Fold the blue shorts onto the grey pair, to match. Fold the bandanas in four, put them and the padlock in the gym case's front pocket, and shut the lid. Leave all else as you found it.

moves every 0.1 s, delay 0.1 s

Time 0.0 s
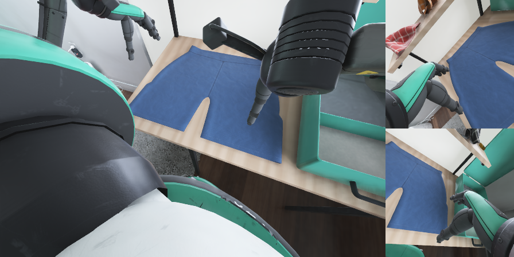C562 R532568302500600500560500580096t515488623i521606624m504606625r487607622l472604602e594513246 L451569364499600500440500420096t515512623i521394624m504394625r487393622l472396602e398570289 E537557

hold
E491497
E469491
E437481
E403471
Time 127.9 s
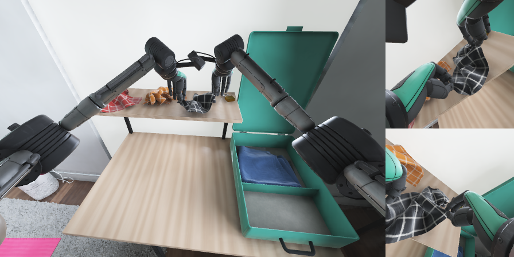C539 R523566390501600507510493599000t515550621i523558626m505552623r487551622l472553610e560549295 L484566382500600506480506402000t515452621i521441625m504446623r487447622l472444609e420552303 E506537

R497481469502498500500 L489481482502500500500
R496482469502498500500 L489482482502500500500
R496483469502498500500e517504495 L489484482502500500500
R496486469502498499500 L489486481502500500500
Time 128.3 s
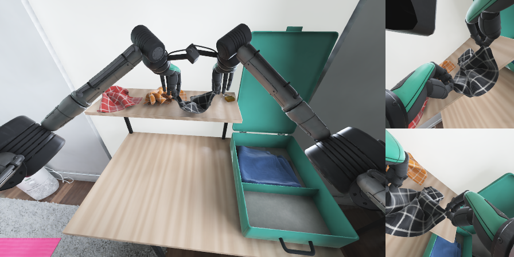C539 R521558378501599511507489599000t515550621i523558626m505552623r487551622l472553610e568553293 L479558375501599510480510403000t515452621i521441625m504446623r487447622l472444609e413551301 E506537

R497491468 L489491479
R497496467499499500500 L489496477e481499490
R497501466498498500500 L489502474
R496505466 L490505473498500500500
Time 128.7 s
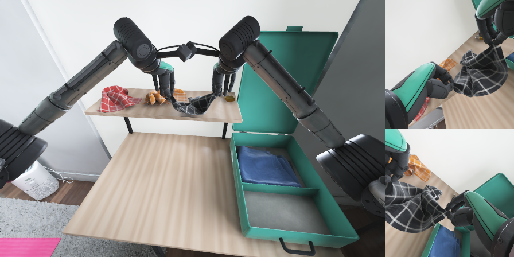C539 R520555365502599512505488599000t515550621i523558626m505552623r487551622l472553610e573555290 L474555366500599512480512403000t515452621i521441625m504446623r487447622l472444609e406551298 E506537

R496507465498499500500 L490507473
R497508466497499501500 L490508473498500500500
R497509467 L490508473498500500500
R497508470497499500500 L491507476497500500500
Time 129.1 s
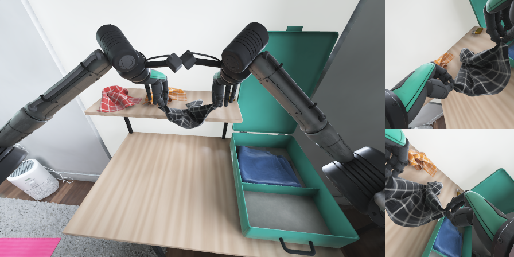C539 R518558351501599510504490599000t515550621i523558626m505552623r487551622l472553610e577560287 L470558355501599510480510402000t515452621i521441625m504446623r487447622l472444609e399553292 E506537

R498506476 L493506481
R498504483498499500500 L495504486
R499502490 L497503491
R499501495 L498501496
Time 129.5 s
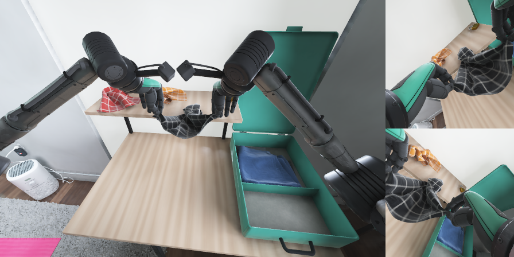C539 R517560341501600508502492600000t515550621i523558626m505552623r487551622l472553610e579564285 L468560347501600508480508402000t515452621i521441625m504446623r487447622l472444609e394553288 E506537

L499500499499500500500
hold
hold
hold
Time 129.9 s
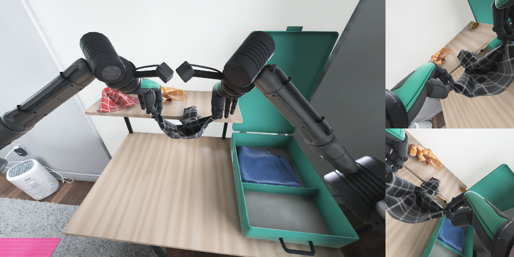C539 R517561341501600508502492600000t515550621i523558626m505552623r487551622l472553610e579564285 L467561346501600508480508402000t515452621i521441625m504446623r487447622l472444609e393553287 E506537

hold
hold
hold
hold
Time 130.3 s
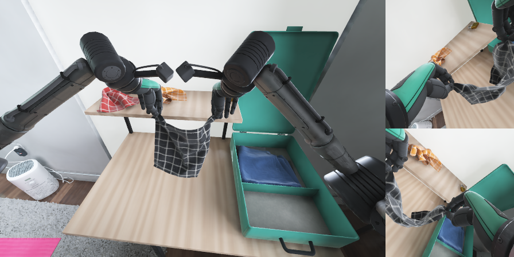C539 R517561341501600508502492600000t515550621i523558626m505552623r487551622l472553610e579564285 L467561346500600508480507402000t515452621i521441625m504446623r487447622l472444609e393553287 E506537

hold
hold
hold
hold
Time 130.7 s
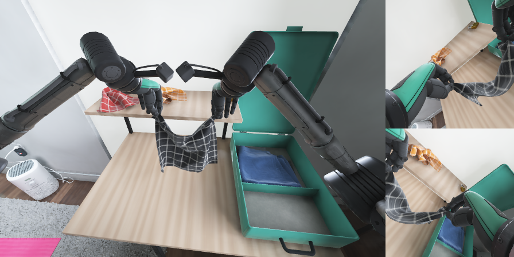C539 R517560341501600508502492600000t515550621i523558626m505552623r487551622l472553610e579564285 L467561346501600508480507402000t515452621i521441625m504446623r487447622l472444609e393553287 E506537

hold
hold
hold
hold
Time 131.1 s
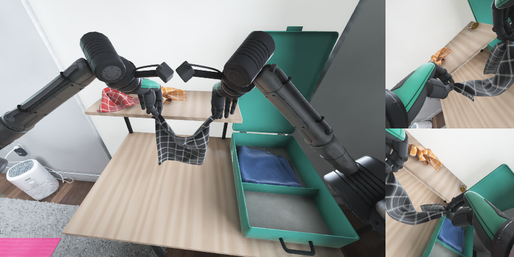C539 R517560341501600508502492600000t515550621i523558626m505552623r487551622l472553610e579564285 L467561346501600508480507402000t515452621i521441625m504446623r487447622l472444609e393553287 E506537

hold
hold
hold
hold
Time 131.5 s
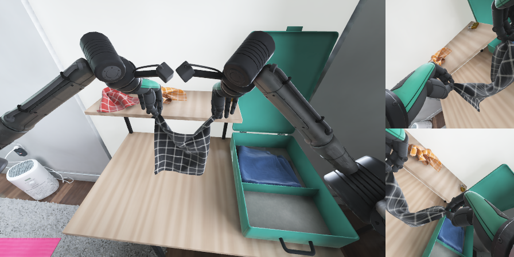C539 R517561341501600508502492600000t515550621i523558626m505552623r487551622l472553610e579564285 L467561346501600508480507402000t515452621i521441625m504446623r487447622l472444609e393553287 E506537

hold
hold
hold
hold
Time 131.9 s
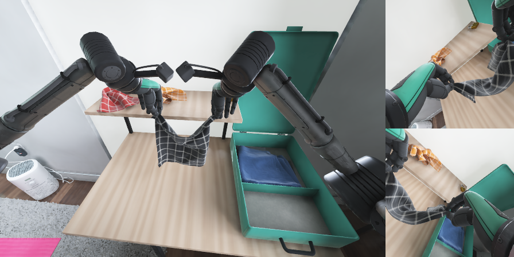C539 R517561341501600508502492600000t515550621i523558626m505552623r487551622l472553610e579564285 L467561346500600508480507402000t515452621i521441625m504446623r487447622l472444609e393553287 E506537

hold
hold
hold
hold
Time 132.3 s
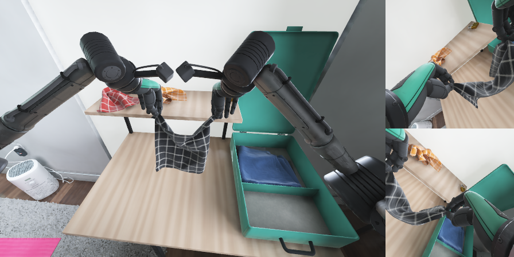C539 R517561341501600508502492600000t515550621i523558626m505552623r487551622l472553610e579564285 L467561346501600508480507402000t515452621i521441625m504446623r487447622l472444609e393553287 E506537

hold
hold
hold
hold
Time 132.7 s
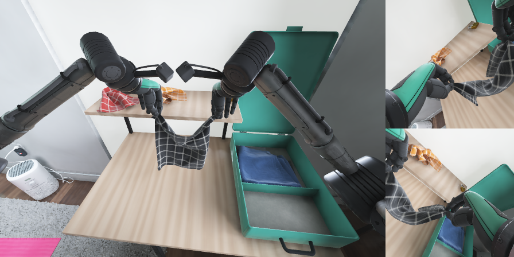C539 R517561341501600508502492600000t515550621i523558626m505552623r487551622l472553610e579564285 L467561346500600508480507402000t515452621i521441625m504446623r487447622l472444609e393553287 E506537

hold
hold
hold
hold
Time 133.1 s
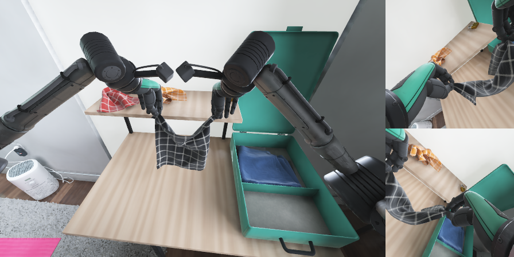C539 R517561341501600508502492600000t515550621i523558626m505552623r487551622l472553610e579564285 L467561346501600508480507402000t515452621i521441625m504446623r487447622l472444609e393553287 E506537

hold
hold
hold
hold
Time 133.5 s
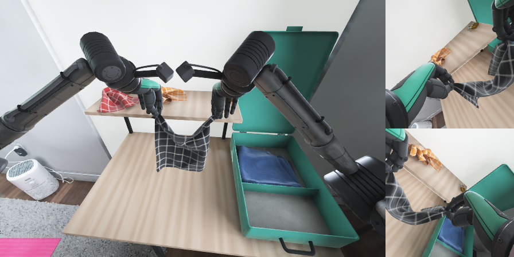C539 R517561341501600508502492600000t515550621i523558626m505552623r487551622l472553610e579564285 L467561346501600508480507402000t515452621i521441625m504446623r487447622l472444609e393553287 E506537

hold
hold
hold
hold
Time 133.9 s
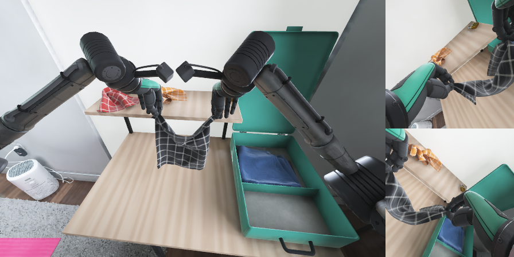C539 R517561341501600508502492600000t515550621i523558626m505552623r487551622l472553610e579564285 L467561346501600508480507402000t515452621i521441625m504446623r487447622l472444609e393553287 E506537

hold
hold
hold
hold
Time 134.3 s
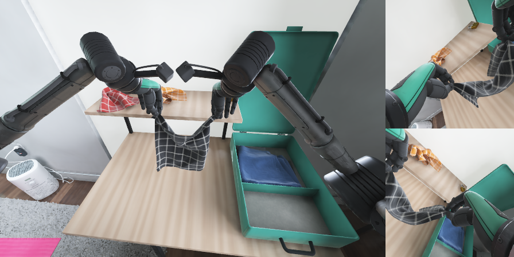C539 R517561341501600508502492600000t515550621i523558626m505552623r487551622l472553610e579564285 L467561346501600508480507402000t515452621i521441625m504446623r487447622l472444609e393553287 E506537

hold
hold
hold
hold
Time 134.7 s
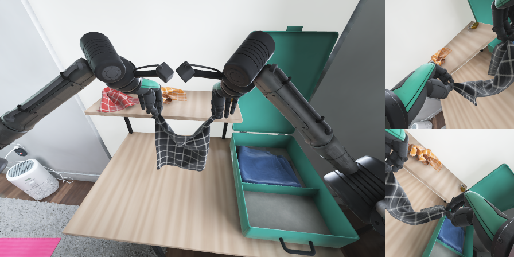C539 R517561341501600508502492600000t515550621i523558626m505552623r487551622l472553610e579564285 L467561346501600508480507402000t515452621i521441625m504446623r487447622l472444609e393553287 E506537

hold
hold
hold
hold
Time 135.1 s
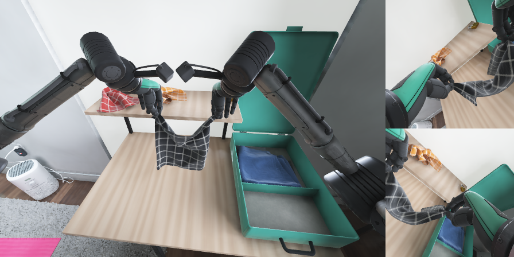C539 R517561341501600508502492600000t515550621i523558626m505552623r487551622l472553610e579564285 L467561346501600508480507402000t515452621i521441625m504446623r487447622l472444609e393553287 E506537

hold
hold
hold
hold
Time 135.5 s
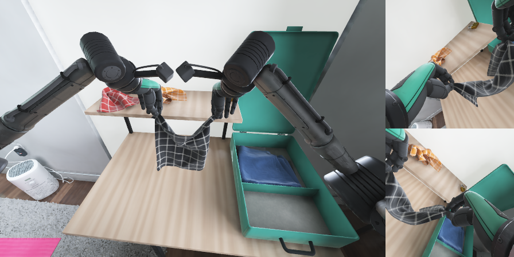C539 R517561341501600508502492600000t515550621i523558626m505552623r487551622l472553610e579564285 L467561346500600508480507402000t515452621i521441625m504446623r487447622l472444609e393553287 E506537

hold
hold
hold
hold
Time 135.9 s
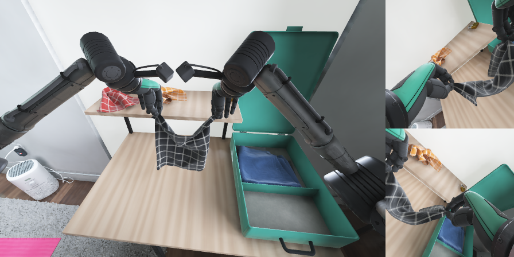C539 R517561341501600508502492600000t515550621i523558626m505552623r487551622l472553610e579564285 L467561346501600508480507402000t515452621i521441625m504446623r487447622l472444609e393553287 E506537

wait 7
R500501499e505495500 L500500499
R500502497499500500500e507493500 L499502497
R500505493498500500500e509493499 L498506494498500500500
R499509490497500500500e510493498 L496509490496500500500
R499514486495500501500e513494496 L494514486494500501500
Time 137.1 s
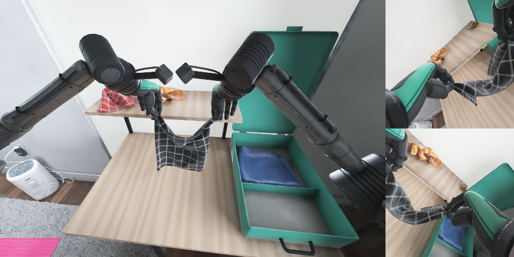C539 R517562339501600507502493600000t515550621i523558626m505552623r487551622l472553610e581562285 L467562345500600507480507402000t515452621i521441625m504446623r487447622l472444609e392554286 E506537

R499517482493500501500e512494496 L492517483494500501500
R498520480492500501500e513493496 L492520480493501501500
R498521479492500501500e514490496 L492520480492500501500
R498521479492500501500e514488496 L492521480492500501500
